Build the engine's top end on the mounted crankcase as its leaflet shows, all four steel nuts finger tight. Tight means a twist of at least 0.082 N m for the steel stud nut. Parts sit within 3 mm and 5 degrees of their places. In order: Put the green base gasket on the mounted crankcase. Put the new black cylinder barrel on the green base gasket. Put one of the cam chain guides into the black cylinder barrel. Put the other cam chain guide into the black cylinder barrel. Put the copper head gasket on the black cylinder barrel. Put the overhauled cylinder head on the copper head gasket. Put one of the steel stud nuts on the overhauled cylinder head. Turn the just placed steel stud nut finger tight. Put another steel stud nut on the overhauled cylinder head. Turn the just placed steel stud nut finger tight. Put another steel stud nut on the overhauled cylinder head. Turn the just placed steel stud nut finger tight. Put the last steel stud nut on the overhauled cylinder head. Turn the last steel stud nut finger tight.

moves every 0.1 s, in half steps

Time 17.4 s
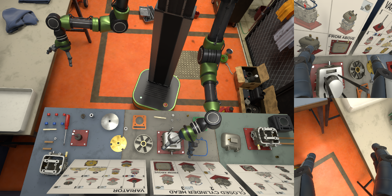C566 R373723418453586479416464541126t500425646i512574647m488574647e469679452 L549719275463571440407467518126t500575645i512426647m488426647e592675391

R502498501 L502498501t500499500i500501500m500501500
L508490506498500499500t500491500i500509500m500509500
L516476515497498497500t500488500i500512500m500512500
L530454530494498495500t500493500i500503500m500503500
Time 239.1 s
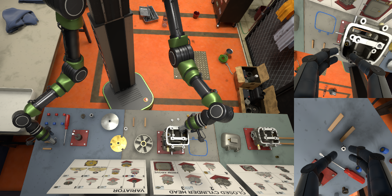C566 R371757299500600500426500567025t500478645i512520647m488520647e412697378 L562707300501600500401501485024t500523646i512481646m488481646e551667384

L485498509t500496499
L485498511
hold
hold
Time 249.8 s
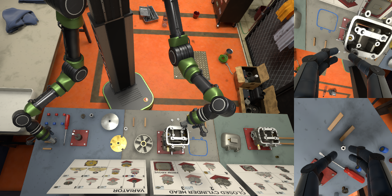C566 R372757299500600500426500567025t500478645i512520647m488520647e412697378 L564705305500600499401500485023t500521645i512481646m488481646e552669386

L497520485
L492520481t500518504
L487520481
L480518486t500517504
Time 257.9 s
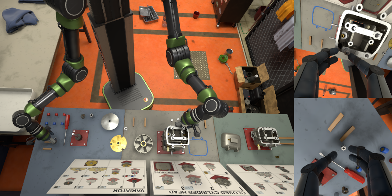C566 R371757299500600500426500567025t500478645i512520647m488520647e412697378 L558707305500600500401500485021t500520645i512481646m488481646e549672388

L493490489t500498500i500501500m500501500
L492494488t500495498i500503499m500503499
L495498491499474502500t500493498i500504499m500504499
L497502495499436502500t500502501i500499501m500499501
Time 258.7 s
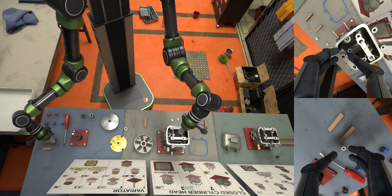C566 R371757299500600500426500567025t500478645i512520647m488520647e412697378 L557707302500600501437501422020t500520646i512483647m488482647e545678393

L500498500497382500500
L502498501497382500500
L502498501498408499500
L502496501498446499500
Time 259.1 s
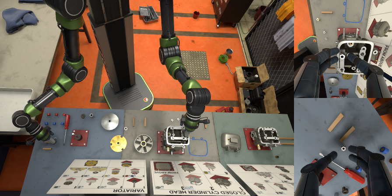C566 R371757299500600500426500567025t500478645i512520647m488520647e412697378 L557707302500600501490500400020t500520646i512483647m488482647e540682398

L500498503498478499500
hold
hold
hold
L500500500t500494500i500505500m500505500
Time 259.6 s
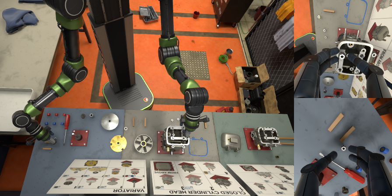C566 R371757299500600500426500567025t500478645i512520647m488520647e412697378 L557707302500600500500500400020t500520646i512483647m488482647e539683398

L500502497500508500500
L498502499500542500500t500494500i500505500m500505500
L499502502500580500500t500494500i500505500m500505500
L499500504500608500500t500494500i500505500m500505500
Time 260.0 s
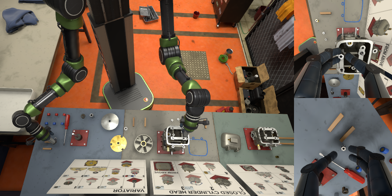C566 R371757299500600500426500567025t500478645i512520647m488520647e412697378 L557707301501600500479501402007t500513646i512488647m488488647e541682397

L499498504500620500500t500494500i500506500m500505500
L500498503499622502500t500499500i500506500m500506500
L500498503500622503500t500497498i500502499m500502499
L501498506500622503500t500493497i500503498m500504498
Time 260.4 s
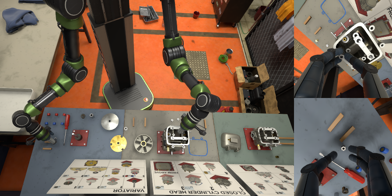C566 R371757299500600500426500567025t500478645i512520647m488520647e412697378 L556707302501600500420501440002t500511647i512492648m488491648e546677392

L499498504500616503500t500489495i500505497m500506497
L500498503500582503500t500487495i500507497m500508497
L502496504500544503500t500488495i500507497m500508497
hold
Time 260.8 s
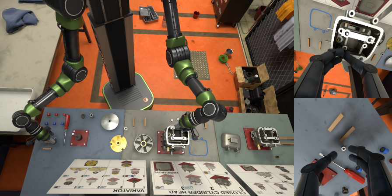C566 R371757299500600500426500567025t500478645i512520647m488520647e412697378 L556707302500600500401500488000t500508646i512494646m488491647e548670385

L503498503500504500500
hold
hold
L506496502t500491496i500503498m500507497
L506496502500492497500t500498498i500498500m500502498
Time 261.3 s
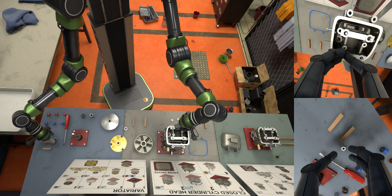C566 R371757299500600500426500567025t500478645i512520647m488520647e412697378 L556707302500600500400500490000t500509646i512495645m488491647e548669385

L507496501500458497500t500505499i500492501m500496499
L507496501500418497500t500507500i500490502m500494500
L507496501500390500500t500506500i500490501m500494500
L503498503500380500500t500505500i500495500
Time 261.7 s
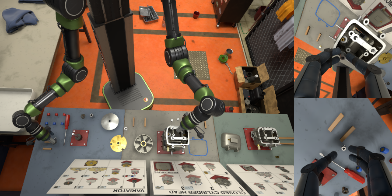C566 R372757299500600500426500567025t500478645i512520647m488520647e413697378 L557707302501600501416501446013t500516646i512485647m488485646e547674389

L502498501499380502500t500501500i500499500m500499500
L500498500498378499500
L502498501498378499500
L502498501498386499500
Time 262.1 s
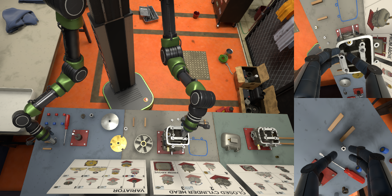C566 R371757299500600500426500567025t500478645i512520647m488520647e412697378 L557707301500600502465502406014t500517645i512485647m488485646e542681396

L502498501497420500500
L502498501497458500500
L500500503498486499500
hold
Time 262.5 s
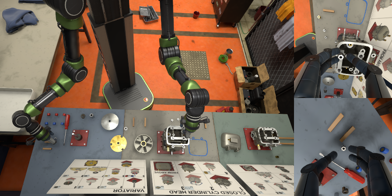C566 R371757299500600500426500567025t500478645i512520647m488520647e412697378 L557707301500600501500501400014t500516645i512485647m488485646e540682397

L500498503
hold
hold
L499500504t500496500i500504500m500504500
L498500506498506499500t500495500i500505500m500505500
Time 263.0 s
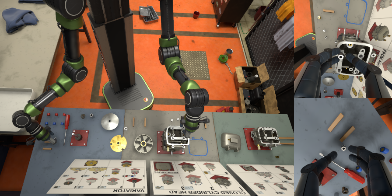C566 R371757299500600500426500567025t500478645i512520647m488520647e412697378 L557707301500600501499501400011t500515646i512487647m488486647e540682397

L498500506500540500500t500495500i500505500m500505500
L499500504500580500500t500495500i500505500m500505500
L499500504499608502500t500495500i500505500m500505500
L499498504499620502500t500499500i500505500m500501500
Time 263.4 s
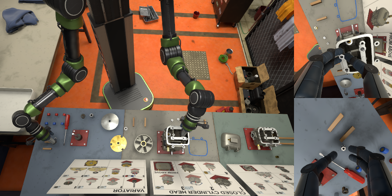C566 R371757299500600500426500567025t500478645i512520647m488520647e412697378 L557707302501600501455501411002t500511646i512492647m488491647e542681396

L499498504499622502500t500497498i500502499m500502499
L499498504500622503500t500493497i500504498m500504498
L499498504500622503500t500489495i500505497m500507497
L501496506500616503500i500506497
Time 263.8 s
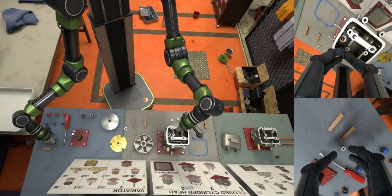C566 R371757299500600500426500567025t500478645i512520647m488520647e412697378 L556708302501600500407501463000t500510645i512493646m488492646e547675390

L501496506500582503500i500506497m500507497
L502496504500544503500t500490496
hold
Lt500491497m500506498
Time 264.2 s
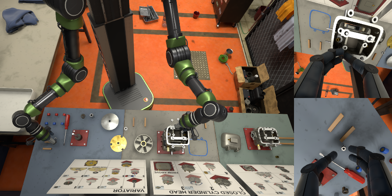C566 R371757299500600500426500567025t500478645i512520647m488520647e412697378 L556708302500600500400500490000t500509645i512494646m488492646e548670385

Lt500490496m500507498
hold
Lt500492496i500504498m500506497
L503496503t500498498i500499499m500501498
L503496503500478497500t500504500i500493501m500495500
L504496501500438497500t500506500i500491501m500493500
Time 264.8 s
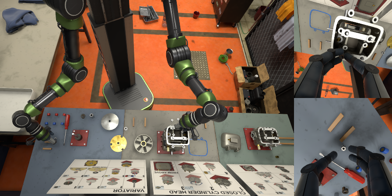C566 R371757299500600500426500567025t500478645i512520647m488520647e412697378 L556707302500600500401500487003t500511645i512492646m488491646e548670385

L504496501501404498500t500506500i500492501m500493501
L502500501500386500500i500496500
L502498501499380502500t500501500m500499500
L502498501497378500500
